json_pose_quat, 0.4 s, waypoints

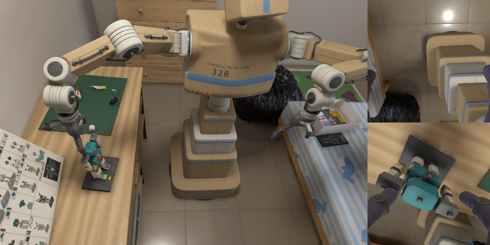R 384 -604 1034, 0 0 -100, -96 -29 0, 76, tips 0 -47 146, 0 46 146. L 346 221 995, 0 0 -100, 0 -100 0, 126, tips 0 75 146, 0 -74 147. Base. Camera 877 -313 1784, -61 9 -79, 6 100 7
{"right": {"position": [0.384, -0.604, 1.034], "rotation": [0.001, -0.804, 0.594, 0.000], "gripper": 0.076, "thumb": [0.000, -0.047, 0.146], "index": [0.000, 0.046, 0.146]}, "left": {"position": [0.346, 0.221, 0.995], "rotation": [0.000, -1.000, 0.000, 0.001], "gripper": 0.126, "thumb": [0.000, 0.075, 0.146], "index": [0.000, -0.074, 0.147]}, "base": [0.000, 0.000, 0.000]}

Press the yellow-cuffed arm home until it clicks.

{"right": {"position": [0.384, -0.603, 1.024], "rotation": [0.000, -0.803, 0.595, 0.003]}, "left": {"position": [0.347, 0.220, 0.995]}}
